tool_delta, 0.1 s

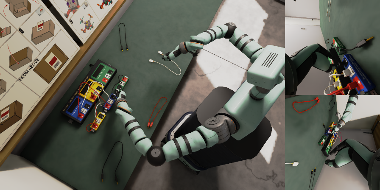R 220 1120 696, -47 77 44, -68 0 -73, 10, tips 12 23 105, 13 56 106, 6 36 62. L -61 1259 492, -57 76 30, -40 6 -92, 4, tips 12 -29 103, 13 -54 105, 6 -38 53. Base. Camera 1333, 7 93 37, 100 -8 0

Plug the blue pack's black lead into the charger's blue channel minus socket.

R500500501500500500501t499500501i500500500m500500500 L496499485500500500502t501503501i500500500m500501506 B500500500
